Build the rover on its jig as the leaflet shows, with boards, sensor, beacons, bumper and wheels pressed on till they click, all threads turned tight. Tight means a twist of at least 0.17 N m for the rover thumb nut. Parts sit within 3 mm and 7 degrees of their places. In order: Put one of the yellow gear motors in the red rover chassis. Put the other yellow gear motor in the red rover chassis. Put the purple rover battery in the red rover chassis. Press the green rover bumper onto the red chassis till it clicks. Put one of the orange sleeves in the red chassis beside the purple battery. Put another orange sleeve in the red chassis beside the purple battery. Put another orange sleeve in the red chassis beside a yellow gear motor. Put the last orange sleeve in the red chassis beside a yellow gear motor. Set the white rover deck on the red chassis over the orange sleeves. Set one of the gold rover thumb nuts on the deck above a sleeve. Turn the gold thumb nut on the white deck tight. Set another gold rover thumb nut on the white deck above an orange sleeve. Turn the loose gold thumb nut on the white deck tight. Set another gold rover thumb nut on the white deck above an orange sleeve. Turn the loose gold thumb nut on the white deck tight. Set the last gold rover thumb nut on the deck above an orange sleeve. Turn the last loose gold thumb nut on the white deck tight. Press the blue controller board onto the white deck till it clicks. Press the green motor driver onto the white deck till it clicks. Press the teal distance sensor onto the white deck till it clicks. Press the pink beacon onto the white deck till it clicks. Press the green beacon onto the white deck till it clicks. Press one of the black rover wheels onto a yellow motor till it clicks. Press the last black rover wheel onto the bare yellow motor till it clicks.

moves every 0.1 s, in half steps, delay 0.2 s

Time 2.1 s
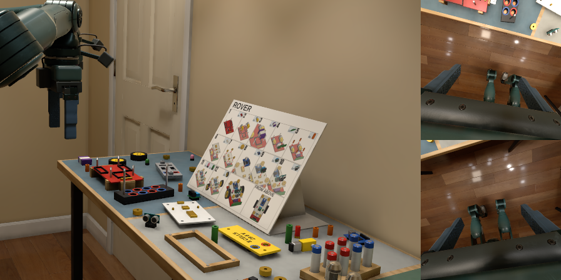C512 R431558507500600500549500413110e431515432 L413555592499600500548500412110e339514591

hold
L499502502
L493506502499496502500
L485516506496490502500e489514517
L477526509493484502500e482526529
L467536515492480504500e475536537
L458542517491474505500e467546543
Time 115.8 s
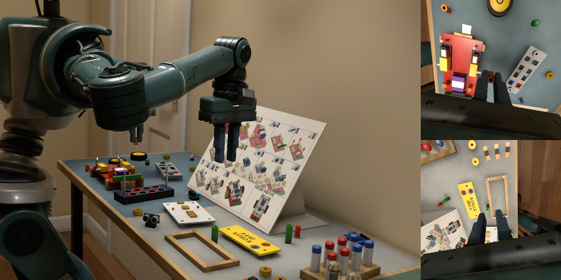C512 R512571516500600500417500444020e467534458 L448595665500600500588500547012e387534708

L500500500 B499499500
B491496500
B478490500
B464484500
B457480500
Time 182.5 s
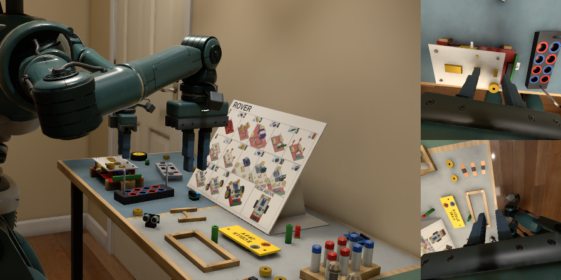C512 R497570496500600500417500444020e452534438 L444601640499600500545501411042e389526686

L565498563501408498500
L565500563501408498500
L565500563500408497500
L565500563500408500500
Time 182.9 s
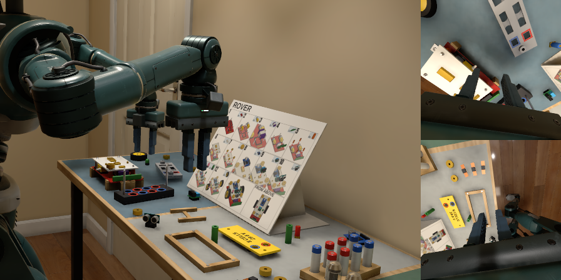C512 R497571496500600500417500444020e451533438 L458601654499600500592501461042e392526685

L567500564500408500500e540502486
L565500563501408498500e543502481
L564500564501408498500e549506478
L565500563500408500500e554506471
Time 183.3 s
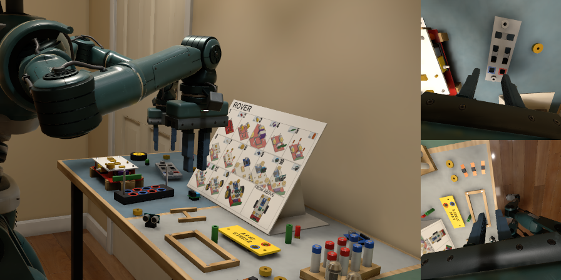C512 R497571495500600500417500444020e451533438 L472601667499600500596501528042e400527682

L562504560500408500500e558514467
Re500498500 L556514555503412500500e557520461
L548534546503428500500
L538554539501448498500
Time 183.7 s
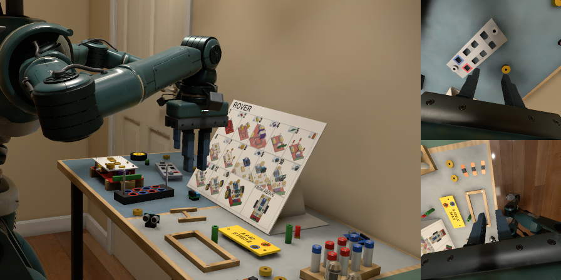C512 R497571496500600500417500444020e452534438 L486602680499600500556501583042e411529676

L524566524501472498500
L511558512
L503536503
hold
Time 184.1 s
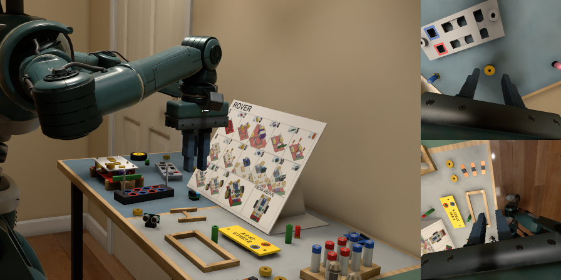C512 R497571496500600500417500444020e452534438 L493613687499600500526500597042e423537667

hold
L499500502
hold
hold
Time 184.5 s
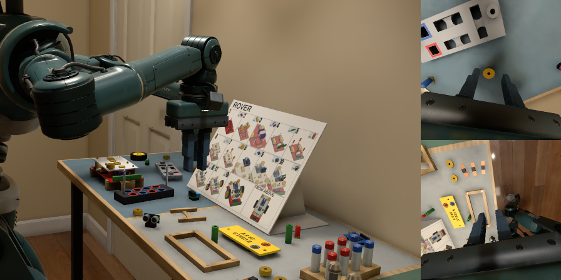C512 R497571495500600500417500444020e452534438 L493616687500600500526500596042e424540665

L504512495
L508524493
L507528495
L503522497500500500460
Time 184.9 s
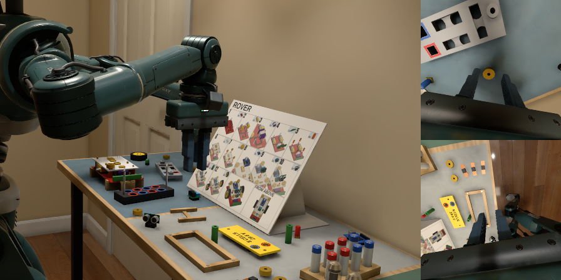C512 R497570496500600500417500444020e452534438 L493617687500600500527500596042e424541664

L500512500500500500460
L500502500500500500464
hold
L500500500
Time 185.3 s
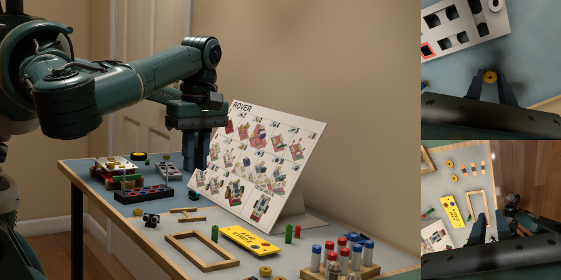C512 R497571496500600500417500444020e452534438 L494621686500600500527500596024e427544661

hold
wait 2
L500468500
L500434497
L492412491500488500500
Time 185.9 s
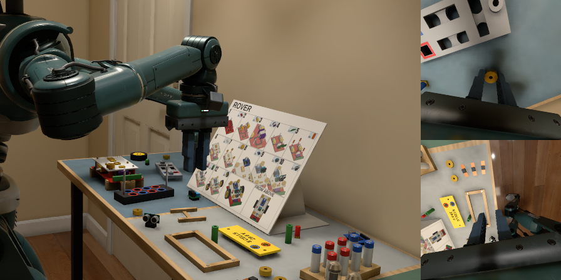C512 R497571496500600500417500444020e452534438 L494621686500600500527500596023e427544661

L481416479499472502500
L463444463499446502500
L450478447498422499500
L444498439498410499500
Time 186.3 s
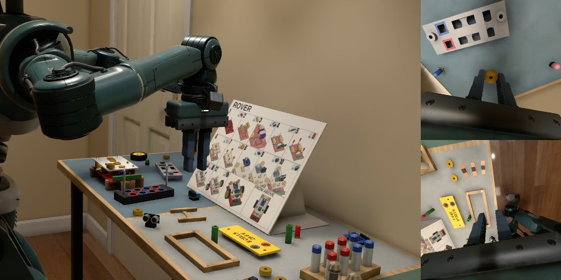C512 R497571496500600500417500444020e452534438 L491603683499600501512499599023e417531672

L443500436497408500500e454478532
L442500435499408502500e458478523
L442502435499408502500e465480518
L442502435499408502500e466490516
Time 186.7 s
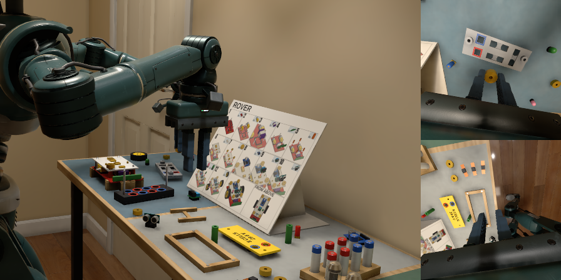C512 R497570496500600500417500444020e452534438 L480602672500600500457500590023e408528678

L443500436497408500500e472492513
L442500438499408502500
L441500437499408502500
L442500438500408500500
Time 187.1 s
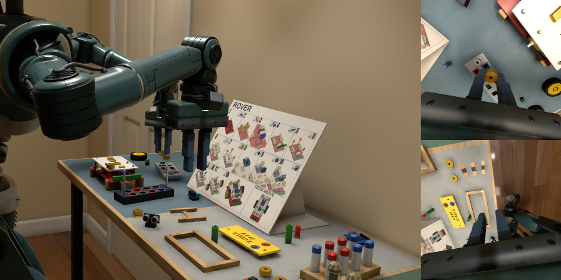C512 R497571496500600500417500444020e452534438 L468602658500600500410500543023e401524682

L444500439499410502500
L449500446499420502500
L460500455499436502500e497496500
L477500474499462502500
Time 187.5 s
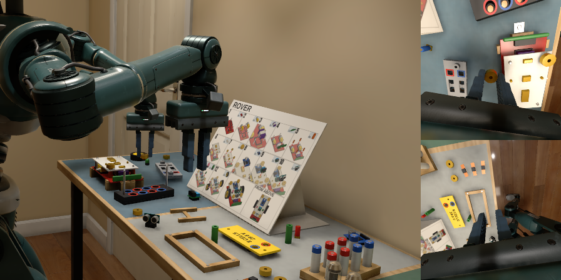C512 R497571496500600500417500444020e452534438 L455602645500600500403500477023e396524684

hold
L500500500
hold
L500502500
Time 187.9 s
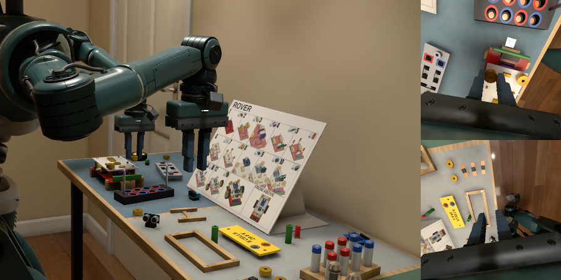C512 R497571495500600500417500444020e452534438 L450602639499600500414499449023e395523684

L498510499
L498516499
L498514499
L500510500
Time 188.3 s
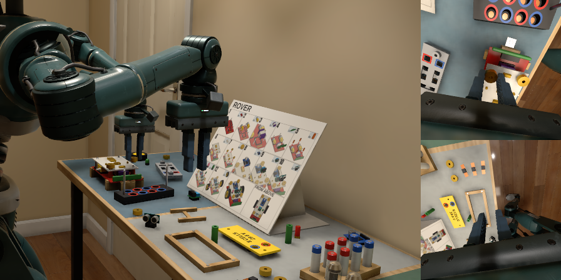C512 R497571496500600500417500444020e452534438 L450604639499600500414499449023e396524684

L500508500
L500508500
L500506500
hold
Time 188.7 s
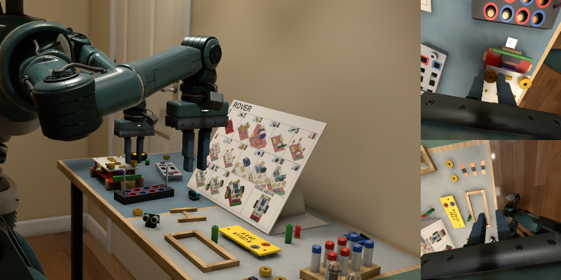C512 R497571496500600500417500444020e452534438 L450606639499600500414499449023e396525684

hold
L500504500501548498500
L500502500501598498500
L500500500500618500500e504492498
R500500500 L500500500500620500500
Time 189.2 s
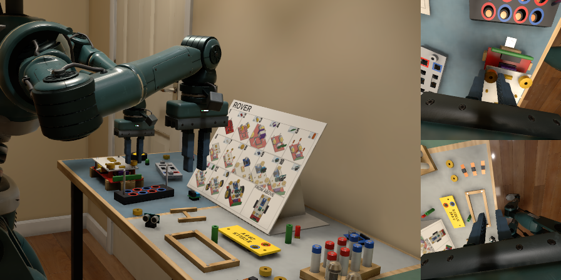C512 R497571495500600500417500444020e452534438 L450606639499600500408499461023e396525684

L500500500500620500500
L500500500500620500500e500494500
L500502500498620499500
L500502500498620499500e500488500
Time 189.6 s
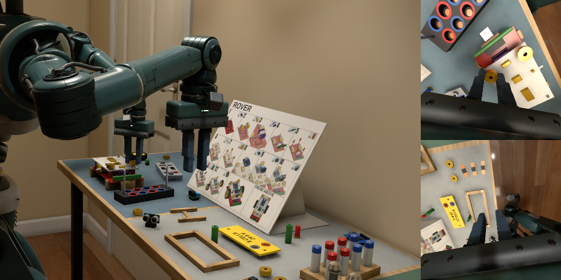C512 R497571495500600500417500444020e452534438 L449606639499600500411499546023e397524684

L499502502500620500500
L499502502500620500500
L499502502500620500500
L499502502499620502500
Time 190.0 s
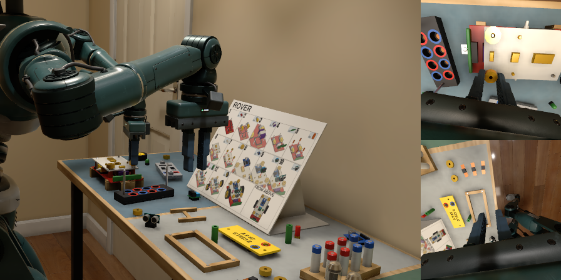C512 R497570495500600500417500444020e452534438 L449606639499600501480499598023e397522683

L499502502499620502500e500494500
L499502502500620500500
L500502500499618502500e504490498
L502502501499620502500
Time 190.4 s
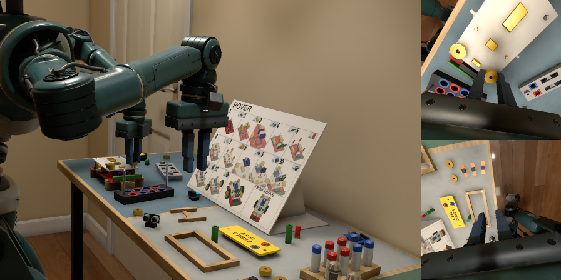C512 R497571495500600500417500444020e452534438 L449606639499600501564500577023e397522683

L502502501499620502500
L502502501499620502500
L502502501500620500500e505494497
L502502501500620500500
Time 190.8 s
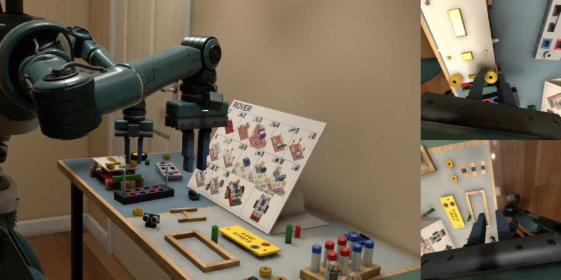C512 R497571495500600500417500444020e452534438 L449606639499600500600501499023e398520683

L502502501500620500500
L502502501500620500500
L503502500500620500500e504494498
L501502498500620500500
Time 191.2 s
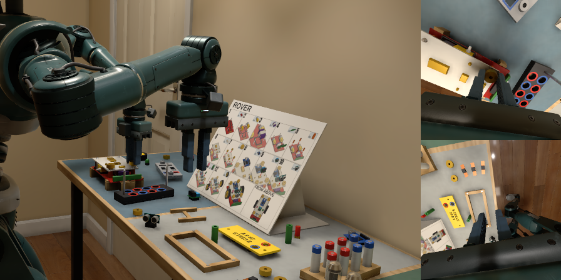C512 R497571495500600500417500444020e452534438 L450606639499600500563500422023e398520683

L501502498500620500500
L501502498500612500500e505496497
L501502498500570500500
L501502498500526500500
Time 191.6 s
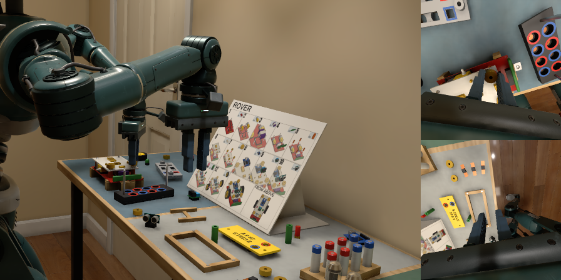C512 R497571495500600500417500444020e452534438 L450606639499600500479500402023e398519683

hold
hold
L500500500500500500500
hold
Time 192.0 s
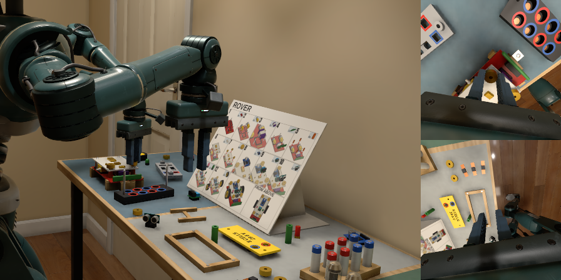C512 R497571496500600500417500444020e452534438 L450606639499600500449500414023e399518682

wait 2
L500500500500448500510
L502502501500398500507
L502502501500380500500e500502500
L500500500500380500500
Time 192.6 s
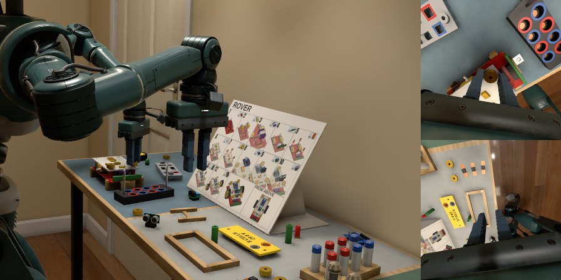C512 R497571495500600500417500444020e452534438 L450606639499600500472500404033e398519682

L500498500500380500500
L499500502500378500500
L499500502500380500500e501502498
L500500500500380500500
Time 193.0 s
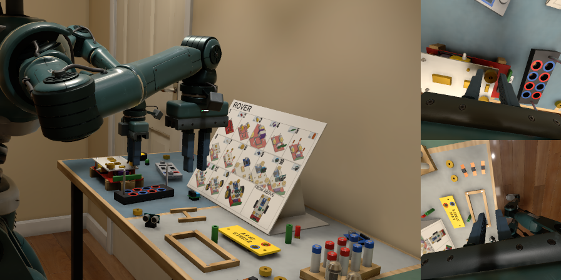C512 R497571495500600500417500444020e452534438 L450606639499600500558501418030e398520683

L500500500500378500500
L498500499500378500500e500504500
L498500499500380500500
L500500500500380500500
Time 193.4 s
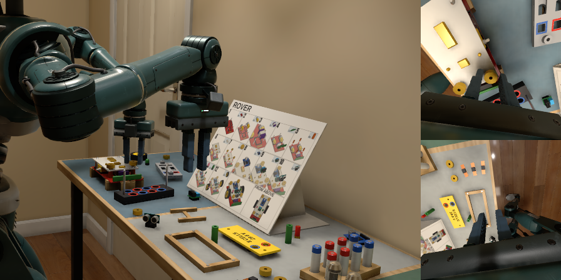C512 R497571495500600500417500444020e452534438 L449606639499600500600501494030e397521683

L500500500500380500500e501504498
L500500500500380500500
L498500499500378500500
L498500499502378501500
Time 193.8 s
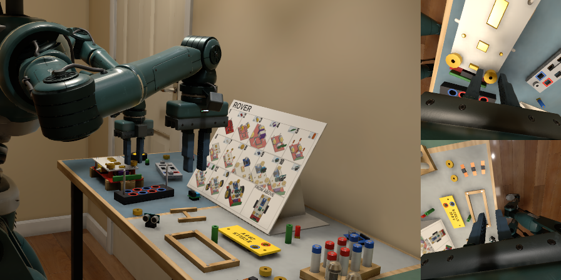C512 R497571496500600500417500444020e452534438 L449606639499600500567500574030e397521683

L501500498500380500500e504498498
L501500498500380500500
L500500500500380500500
L500500500500380500500
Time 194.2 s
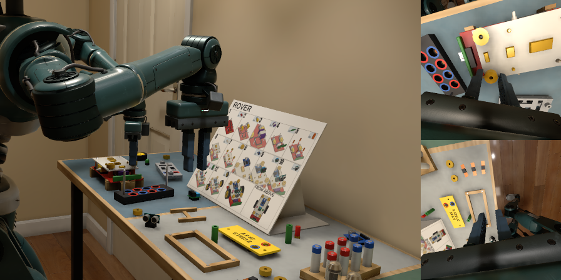C512 R497570496500600500417500444020e452534438 L449606639499600500484500599030e397522683

L500500500500378500500
L501500498502378501500e504502498
L500500500502380501500
L502500501500396500483
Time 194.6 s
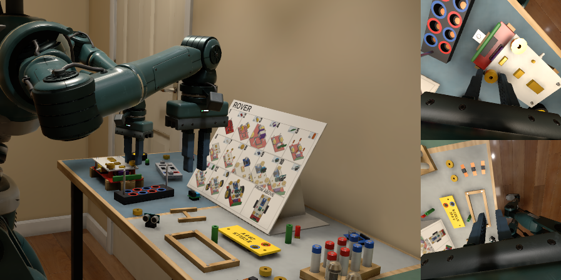C512 R497571495500600500417500444020e452534438 L449606639499600500413499549030e396524684

L500500500500478500500
L500500500500568500500e504490498
L500500500500612500500
L500500500500620500500
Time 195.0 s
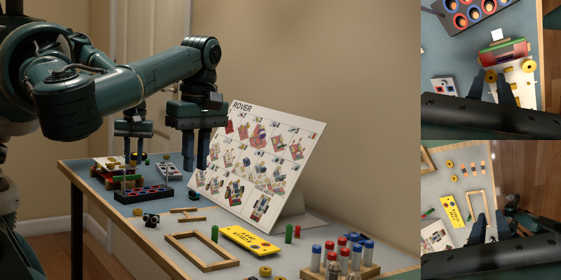C512 R497570496500600500417500444020e452534438 L449606639499600500401499511024e396525684

L500500500500622500500
L500500500500622500500e500494500
L500500500500622500500
L500500500500622500500e500494500
